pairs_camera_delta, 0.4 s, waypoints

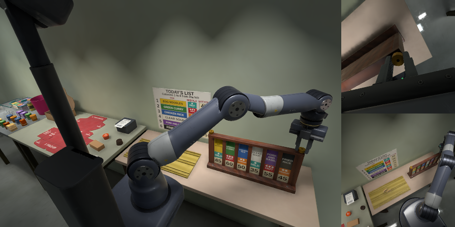R 554 150 750, 11 88 46, 70 26 -67, 23. Base. Camera 764, -11 -88 -46

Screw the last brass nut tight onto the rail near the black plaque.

position x=+0 y=+0 z=+0 rotation rx=+0.4 ry=+3.5 rz=+1.9 grip=-23
